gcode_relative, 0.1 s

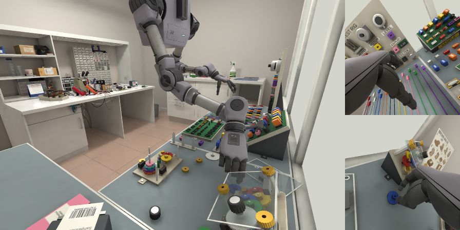R 521 -376 50, 1 -5 -100, 26 -96 5, 7, tips 15 31 125, 22 61 125, 5 43 74, -11 40 66, -27 38 60. L 290 320 189, 24 0 -97, -97 0 -24, 96, tips 15 12 123, 26 -105 124, 5 -106 125, -16 -106 122, -40 -102 103. Base. Camera 576 -824 391, -52 80 -31, 84 54 -1

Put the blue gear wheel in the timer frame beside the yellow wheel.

T1 G91 G1 X-0.5 Y-0.6 Z-7.1 A0.0 B0.0 C0.0 S6.6
